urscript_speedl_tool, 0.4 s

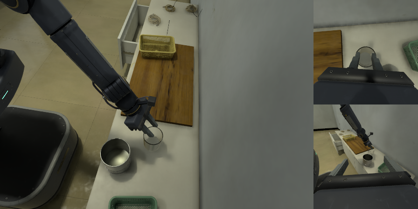R -334 387 26, 66 28 69, 75 -16 -65, 110. L 39 613 310, 56 80 -19, -33 0 -94, 35. Camera 1157, 7 82 57, 100 -9 0

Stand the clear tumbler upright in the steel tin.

speedl(in_tool([0.000, 0.000, 0.000, 0.00, 0.00, 0.00]), a=5) # right
rq_move(0) # right
speedl(in_tool([-0.006, 0.000, -0.004, -0.02, -0.01, 0.01]), a=5) # left
rq_move(174) # left
